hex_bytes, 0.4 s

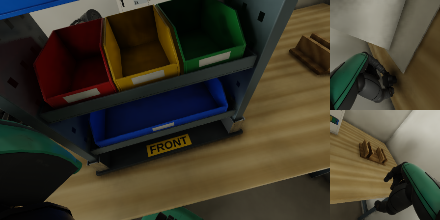R 431 222 78, 12 94 31, 34 -34 88, 33, tips 15 14 125, 15 80 125, 6 43 74, -10 40 66, -21 39 60. L -162 327 606, -3 82 57, -100 -1 -3, 19, tips 15 -22 125, 15 -69 126, 7 -43 74, -10 -40 66, -21 -39 60. Base. Head 30 38. Camera 352, -11 78 61, 99 14 0

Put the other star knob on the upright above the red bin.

800800800800800800A84800800800800800800800800800800800800800800800800800800800800800FA280E7277D68158CB7CB8018007C38008057C48077F97C2800800800800800
